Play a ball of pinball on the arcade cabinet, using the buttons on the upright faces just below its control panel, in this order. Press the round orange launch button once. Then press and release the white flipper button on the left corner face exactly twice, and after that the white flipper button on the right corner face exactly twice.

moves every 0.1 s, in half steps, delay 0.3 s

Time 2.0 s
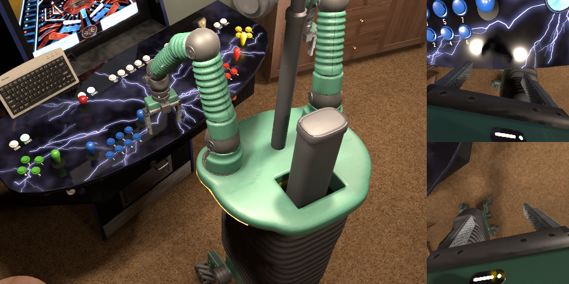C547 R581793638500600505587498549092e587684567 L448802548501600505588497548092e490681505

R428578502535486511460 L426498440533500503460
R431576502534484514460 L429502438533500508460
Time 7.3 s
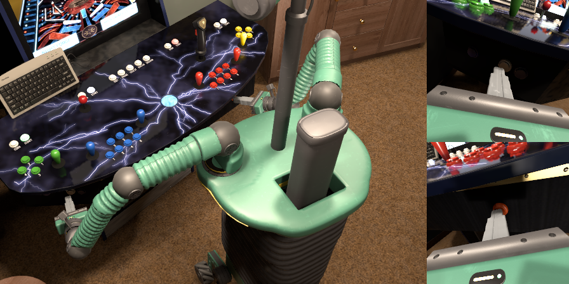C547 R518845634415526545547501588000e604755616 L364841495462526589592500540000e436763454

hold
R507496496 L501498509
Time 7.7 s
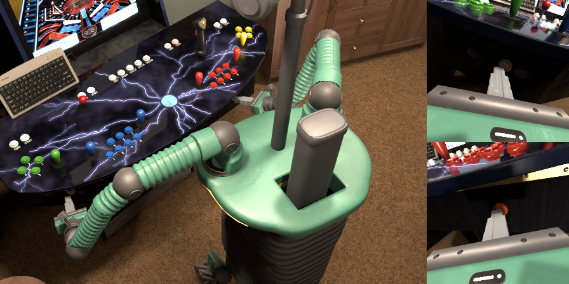C547 R518845634415526545547501588000e604755616 L363841495462526589592500539000e436764455

R575500522501496502500 L502496529
R588502559501494502500 L504494521
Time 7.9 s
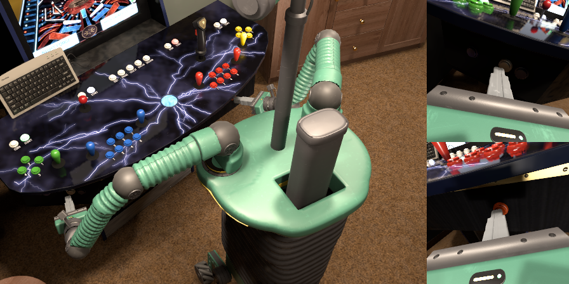C547 R520845632415526545547500588000e606755616 L363841497463526589592500539000e435763455

R587504573501494502500 L504492514
R581506579501494502500 L506492499501500502500
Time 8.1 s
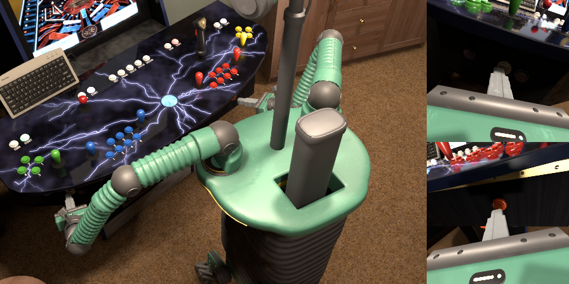C547 R527845634414526544546500589000e610754615 L363842500462526589592500539000e435762456

R576504585501494502500 L508492474
R569500589500494500500 L507494472
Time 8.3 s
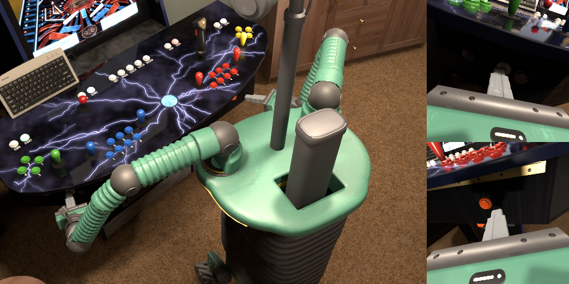C547 R536845641413525542544500590000e613752614 L363841500462526589592500539000e435762456

R561496592500494500500 L504496495
R547492596500494500500 L502496518
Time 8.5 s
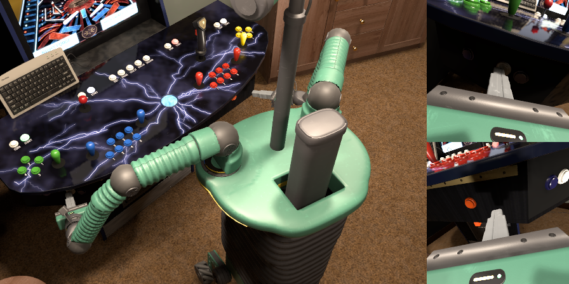C547 R544846650412524540541500591000e614753614 L363841498462526589592500539000e435762455

R534490601499496498500 L498496527e490492518
R517484604499498498500 L500498523
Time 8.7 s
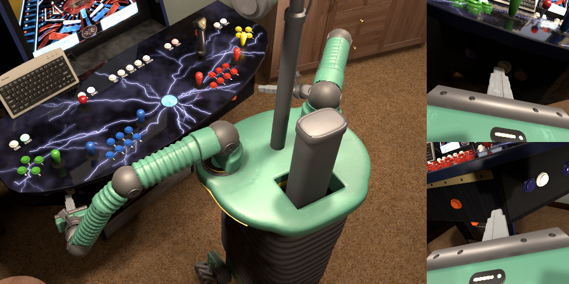C547 R550846659411524538539500592000e615754614 L363841497462526589592500539000e435763455

R502480602 L499498514
R491478588500500500500 L501498497
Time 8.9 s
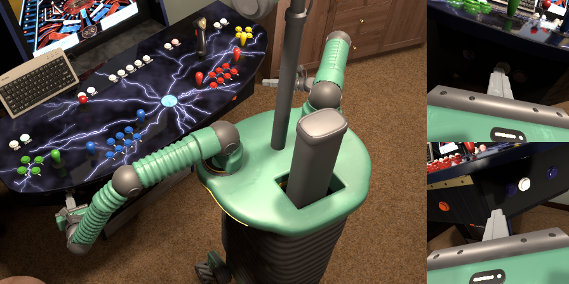C547 R554845670410525535537500593000e613757614 L363841500462525589592500539000e435762456

R485482568 L503498470
R481488545 L516494446
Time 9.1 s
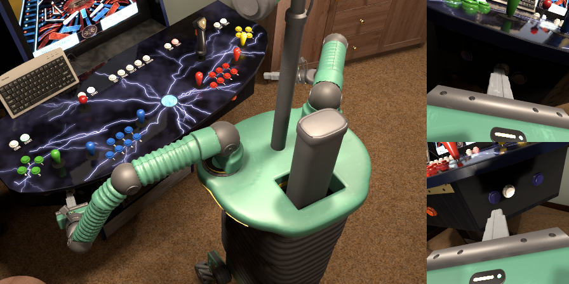C547 R554843680410526534535500593000e610760615 L363841500462525589592500540000e434762457

R474492518502502499500 L538486432
R471496502 L555478429
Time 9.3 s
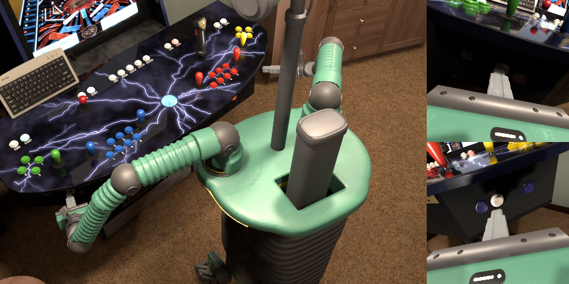C547 R553842688409526534535501594000e608764615 L363841498462525589592500539000e435763456

R471496499 L562476429
R478498499 L561476432
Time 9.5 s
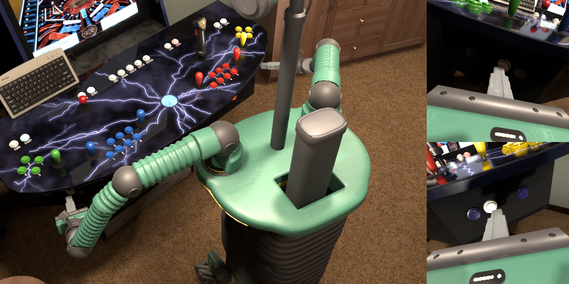C547 R550841691410526534535500594000e606765616 L366840492462526589592500539000e437762452

L560476433
R506498501 L553480441
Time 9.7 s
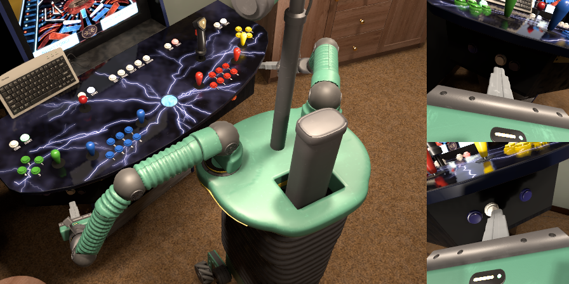C547 R547841690410526534535500593000e604764616 L373838484462526589592500540000e439758448

R531498500 L541484456
R532498499 L524490474
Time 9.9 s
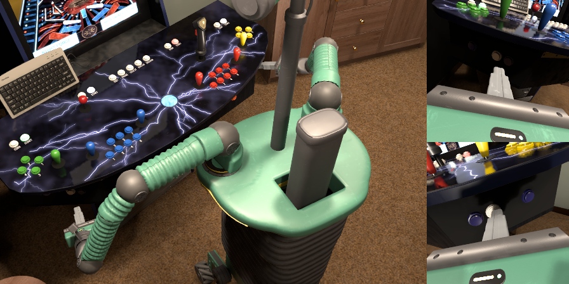C547 R546841690410526535536500593000e604764616 L379836477461526589592500540000e442755444

R506498499 L510494487
R481496500
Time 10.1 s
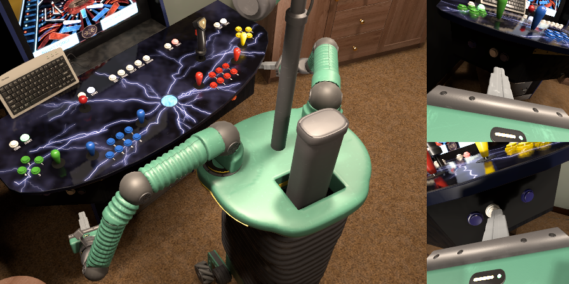C547 R549841690410526534536500593000e605764616 L383834472462526589592500540000e444754442

R472496501
R478498499
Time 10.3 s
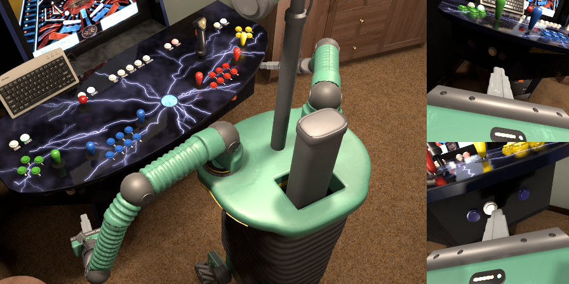C547 R550841690410526534536500593000e605764616 L384834471462526589592500540000e445753441

R490498499
R506498499
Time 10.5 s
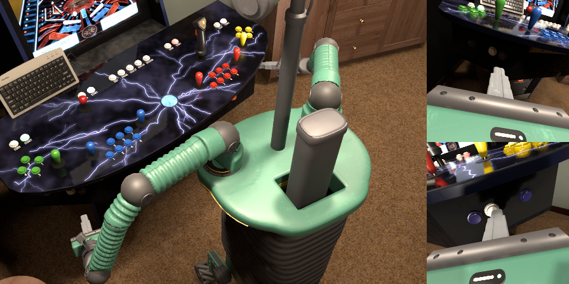C547 R547841691410526534536500593000e604764616 L384834470462526589592500539000e445754441

R534498498
R559494485e538494493
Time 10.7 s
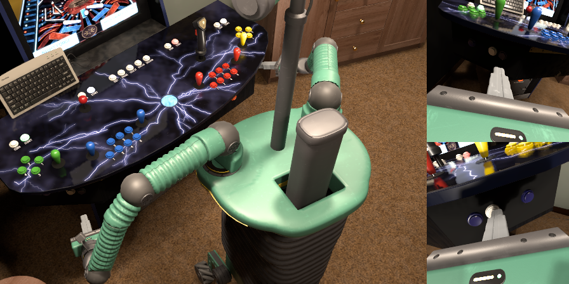C547 R546841691410526535536500593000e603764616 L384834471462525589592500539000e445754441

R571484463
R559480459
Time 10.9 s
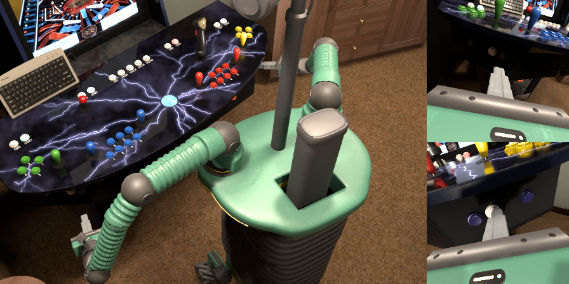C547 R549841690410526534536500593000e605764616 L384834471462526589592500539000e445754441

R532488476
hold
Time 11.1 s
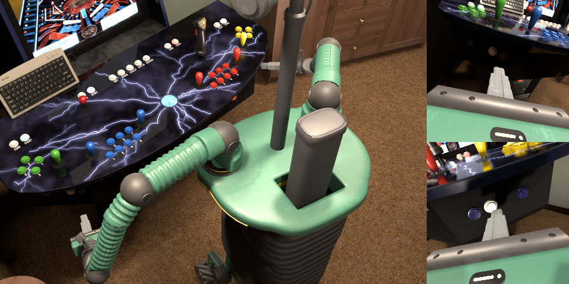C547 R556840687410526535536500593000e610761615 L384834471462526589592500539000e445754441

hold
hold
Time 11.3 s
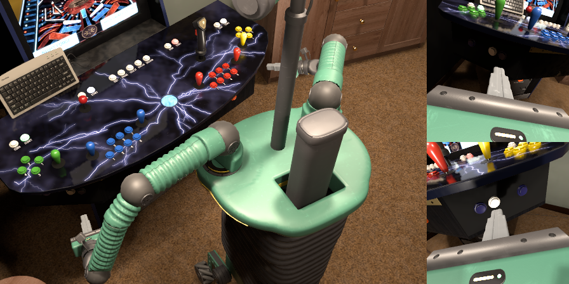C547 R560839684410526535536500593000e612759615 L385834470462525589592500539000e445754441

hold
L505496497
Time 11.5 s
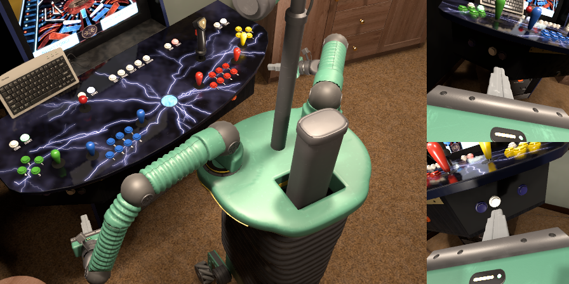C547 R560839684410526535536500593000e612759615 L384834471462526589592500539000e445754441

hold
L503496498
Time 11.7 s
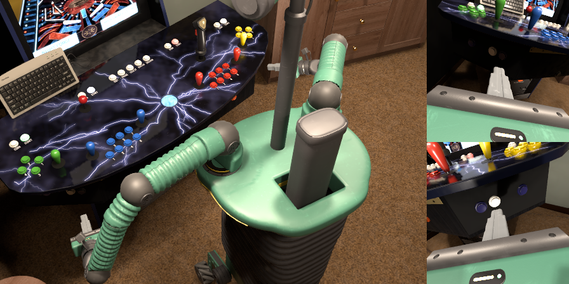C547 R560839684410526534536500593000e612759615 L384834471462526589592500539000e445754441

hold
hold
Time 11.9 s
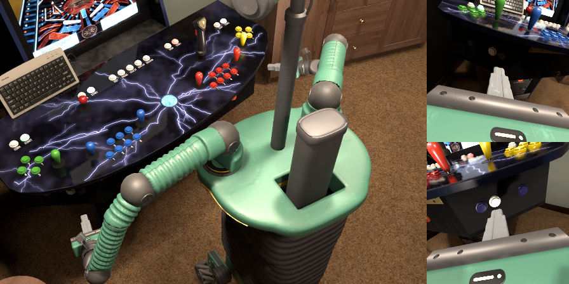C547 R560839684410526534536500593000e612759615 L385834470462526589592500539000e445754441

R523492481500500500540 L502496499500500500540
R545486466500500500540 L502496499500500500540
R561480453500500500540 L502496499500500500540
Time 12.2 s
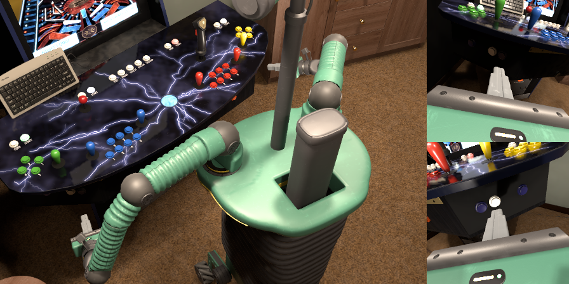C547 R560839684410526534536500593000e612759615 L385834470462526589592500539000e445753441

R565478449501500502540 L503496498500500500540
R563480450501500502540 L503496498500500500540
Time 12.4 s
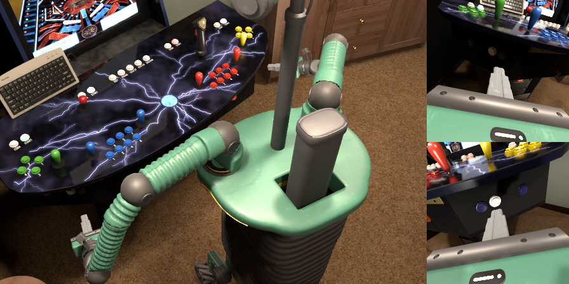C547 R562838682410526535536500593009e614756614 L384834471462526589592500539009e445753441

R554484458500498500540 L502496499500500500540
R532490476500498500540 L502498499500500500540
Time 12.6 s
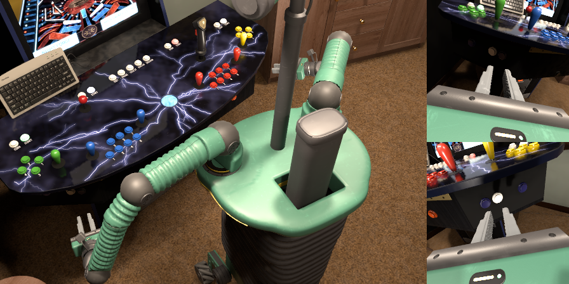C547 R569836677410526535536500593038e618752612 L384834471462526589592500539038e445753441

R513496490498498501536 L502498499500500500536
hold
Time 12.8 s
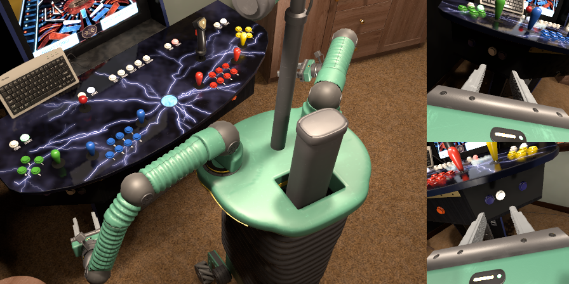C547 R575835672410526535537500593067e621749611 L385834470462526589592500539067e445753441

hold
hold
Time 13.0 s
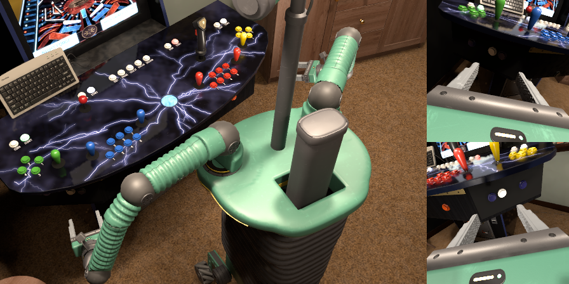C547 R577834670410526535536500593096e622749611 L385834470462526589592500539095e445753441

hold
hold
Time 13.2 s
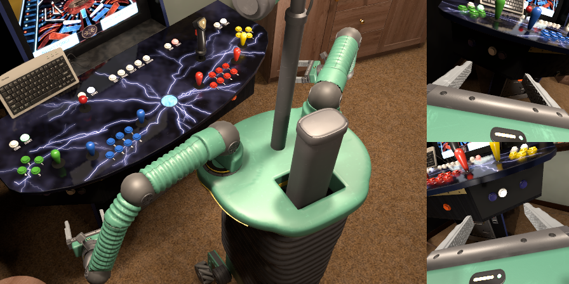C547 R577834670410526534536500593110e622749611 L385834470462526589592500539110e445753441

hold
hold
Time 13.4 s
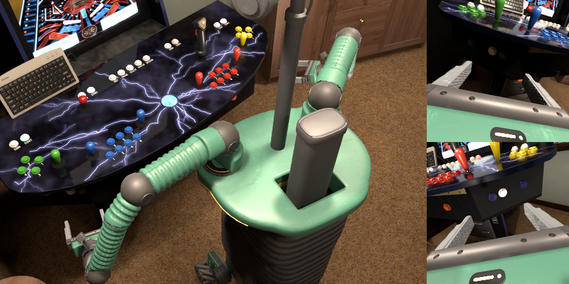C547 R577834670410526534536500593110e622749611 L385834470462526589592500539110e445753441

hold
hold
